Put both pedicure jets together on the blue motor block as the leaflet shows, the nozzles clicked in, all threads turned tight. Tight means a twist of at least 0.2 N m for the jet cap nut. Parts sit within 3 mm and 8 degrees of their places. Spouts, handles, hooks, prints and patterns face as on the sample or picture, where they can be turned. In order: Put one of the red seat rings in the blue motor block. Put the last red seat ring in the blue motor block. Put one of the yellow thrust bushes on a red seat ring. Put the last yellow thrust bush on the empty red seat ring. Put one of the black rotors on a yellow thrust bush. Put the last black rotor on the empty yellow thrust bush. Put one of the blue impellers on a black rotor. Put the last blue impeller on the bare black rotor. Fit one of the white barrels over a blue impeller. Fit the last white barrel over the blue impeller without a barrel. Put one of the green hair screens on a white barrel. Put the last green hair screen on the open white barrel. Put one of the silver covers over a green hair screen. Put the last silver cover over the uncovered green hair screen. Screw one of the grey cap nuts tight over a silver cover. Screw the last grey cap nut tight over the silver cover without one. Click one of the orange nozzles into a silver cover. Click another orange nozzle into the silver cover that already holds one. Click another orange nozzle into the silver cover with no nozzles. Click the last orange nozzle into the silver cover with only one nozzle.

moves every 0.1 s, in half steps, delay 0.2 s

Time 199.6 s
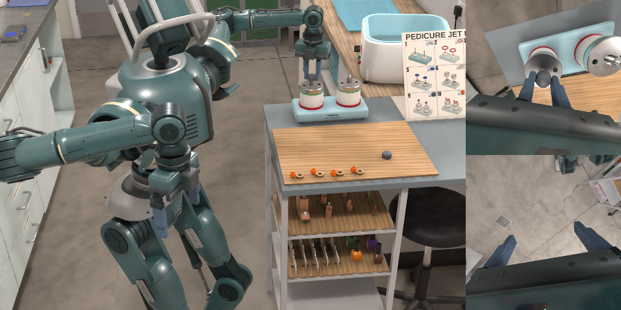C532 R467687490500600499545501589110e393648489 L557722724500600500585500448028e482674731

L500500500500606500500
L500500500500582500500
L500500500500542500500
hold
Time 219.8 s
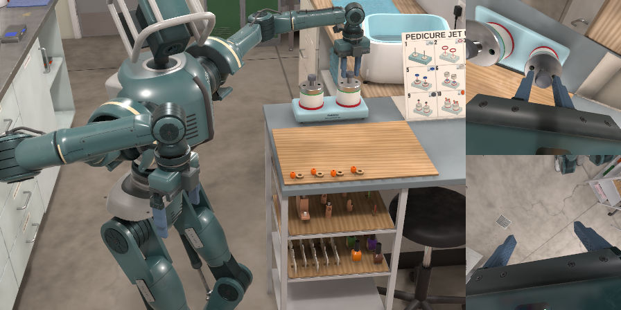C532 R467687490500600499545501589110e393648489 L589721727500600500593500537036e515674723

L500500500500386500500
L500500500500386500500
L500500500500388500500
L500500500500388500500
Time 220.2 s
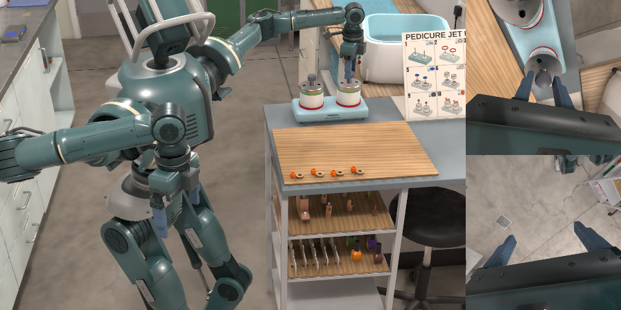C532 R467687490500600499545501589110e393648489 L589721727500600500525500597036e515674723

L500500500500386500500
L500500500500386500500
L500500500500386500500
L500500500500386500500
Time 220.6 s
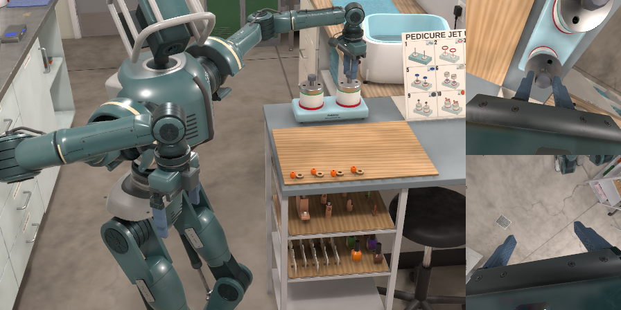C532 R467687490500600499545501589110e393648489 L589721727500600500445500584036e515674723

L500500500500386500500
L500500500500388500500
L500500500500386500500
L500500500500386500500
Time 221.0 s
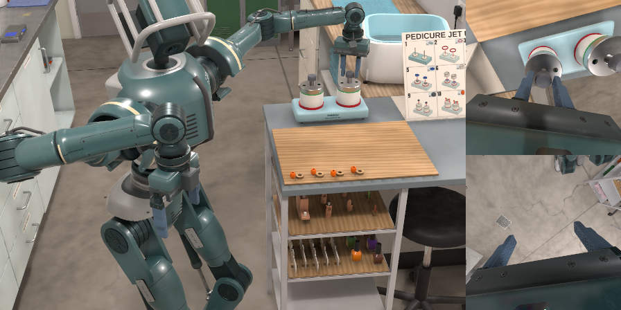C532 R467687490500600499545501589110e393648489 L589721727500600500401500516036e515674723

L500500500500384500500
L500500500500386500500
L500500500500388500500
L500500500500404500500
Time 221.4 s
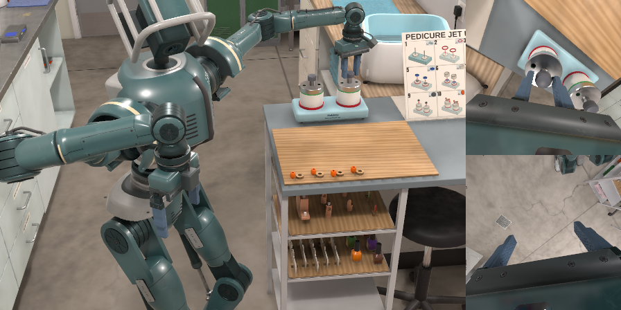C532 R467687490500600499545501589110e393648489 L589721727500600500422500438036e515674723

L500500500500446500500
L500500500500482500500
hold
L500500500500500500483
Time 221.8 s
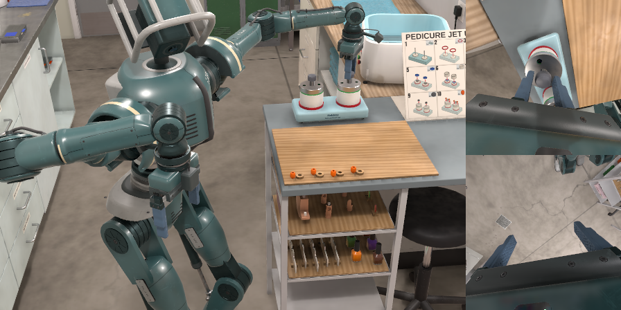C532 R467687490500600499545501589110e393648489 L589721727500600500457500410036e515673723

hold
hold
hold
L500500500500516500500
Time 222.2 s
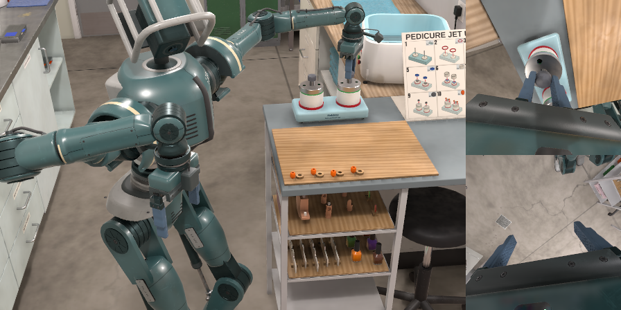C532 R467687490500600499545501589110e393648489 L589721727500600500457500410028e515673723

L500500500500556500500e501504502
L500500500500590500500
L500500500500604500500
L500500500500606500500
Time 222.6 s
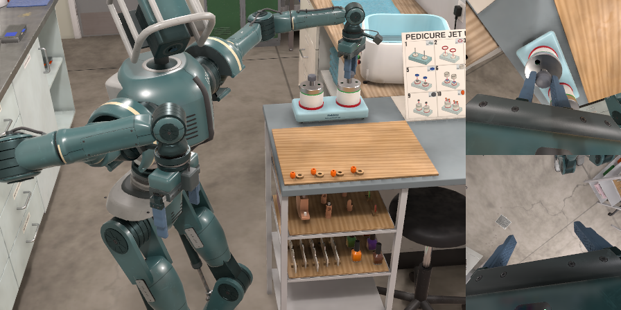C532 R467687490500600499545501589110e393648489 L589721727500600500428500431028e515674723

L500500500499608498500
L500500500499606498500
L500500500500606500500
L500500500500606500500
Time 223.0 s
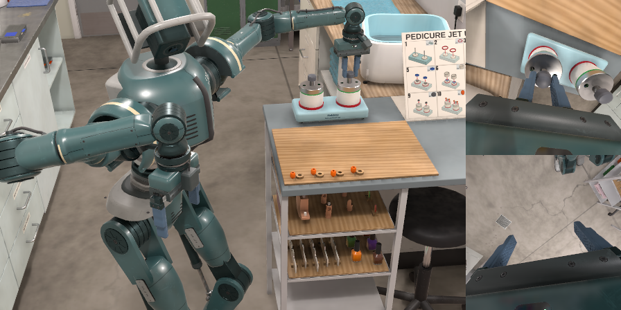C532 R467687490500600499545501589110e393648489 L589721727500600500400500492028e515674723

L500500500499608498500
L500500500499606498500
L500500500499604498500
L500500500497606499500
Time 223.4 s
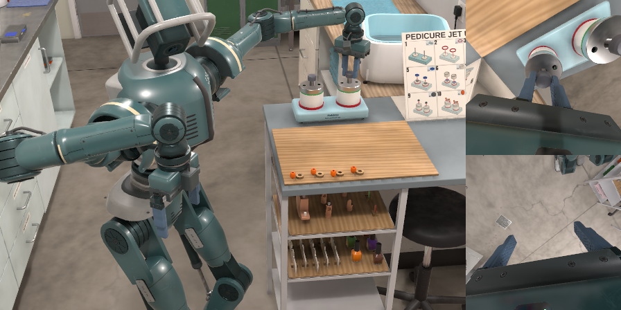C532 R467687490500600499545501589110e393648489 L589721727500600500430500572028e515674723

L500500500497606499500
L500500500498606501500
L500500500498604501500
L500500500498606501500
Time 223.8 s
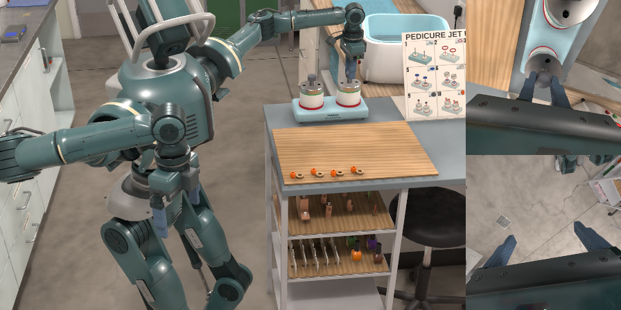C532 R467687490500600499545501589110e393648489 L589721727500600501500499600028e515674723

L500500500498606501500
L500500500498606501500e501506502
L500500500498606501500
L500500500498606501500
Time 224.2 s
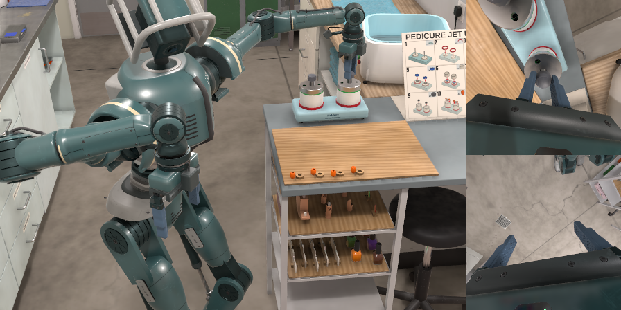C532 R467687490500600499545501589110e393648489 L589721727501600501570499571028e514674723

L500500500498606501500
L500500500498606501500
L500500500499606503500
L500500500501604502500
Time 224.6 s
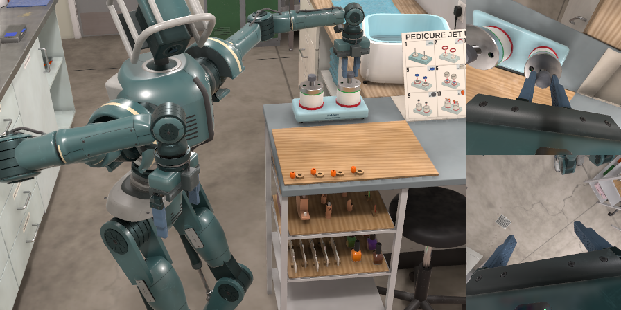C532 R467687490500600499545501589110e393648489 L589721726501600500600499501028e514674723

L500500500501606502500
L500500500501606502500
L500500500501606502500
L500500500501590502500
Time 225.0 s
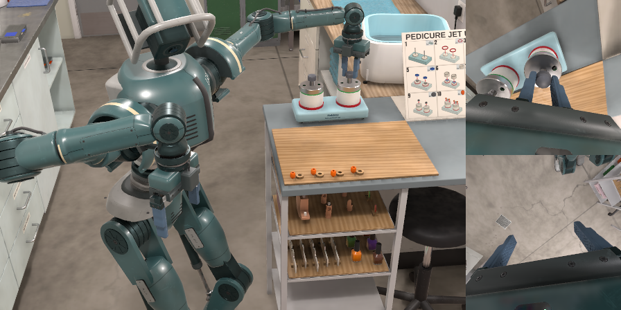C532 R467687490500600499545501589110e393648489 L589721726501600500573499431028e514674723

L500500500501552502500
hold
hold
L500500500501500502510
